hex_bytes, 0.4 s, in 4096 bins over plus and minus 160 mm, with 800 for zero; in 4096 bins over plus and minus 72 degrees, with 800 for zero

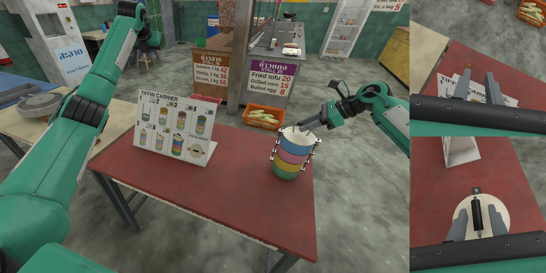R 372 388 540, -62 72 32, 46 0 89, 36. L -220 218 819, 7 80 60, 99 0 -13, 25. Base. Camera 643, 0 63 77, 100 0 0

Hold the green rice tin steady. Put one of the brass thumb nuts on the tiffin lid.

86380175A7FC8077FFAC77FF8017FA800800800C5A800800800
